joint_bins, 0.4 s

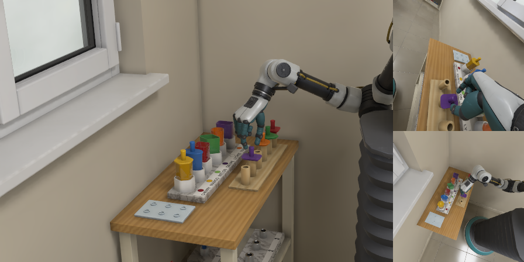R joints 10 32 112 56 -85 -30, 448 -286 114, 0 0 -100, 69 72 0, 17, tips 15 25 125, 15 70 126, 6 43 74, -10 40 66, -21 39 59. Torso joints 393. Base. Camera 302 1498 809, 16 -93 -34, -99 -16 -5

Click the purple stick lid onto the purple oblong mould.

125 122 120 123 134 119 45 128 128 128 128 128 128 128 128 128 128 128 128 128 128 128 128 128 128 128
